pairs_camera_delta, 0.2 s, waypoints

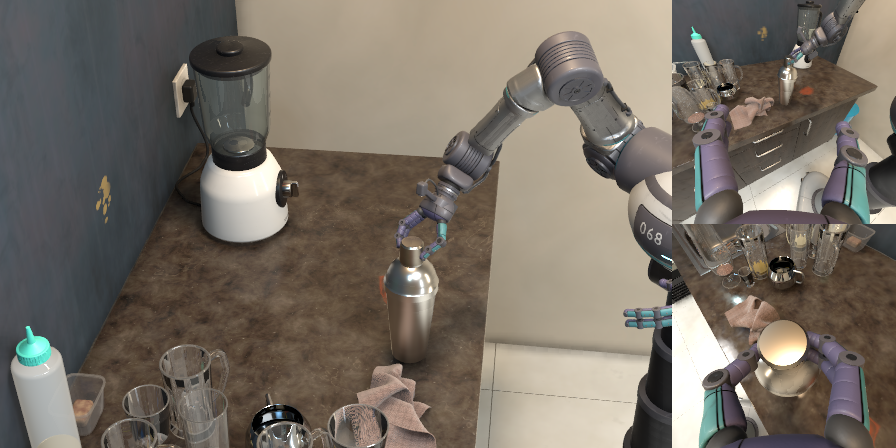R 121 39 1752, -51 86 -8, -72 -37 58, 31, tips 0 -21 95, 8 21 96, -8 21 96. L 413 101 1477, -74 -8 67, 63 -42 65, 83, tips 0 50 96, 8 -49 97, -8 -49 97. Camera 1249, -3 -82 -57

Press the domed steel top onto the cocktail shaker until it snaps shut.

R: position x=+0 y=+4 z=+3 grip=-15 thumb thumb_x=+0 thumb_y=+31 thumb_z=-17 index index_x=+0 index_y=-26 index_z=-10 middle middle_x=+0 middle_y=-25 middle_z=-9 | L: position x=+0 y=+0 z=+0
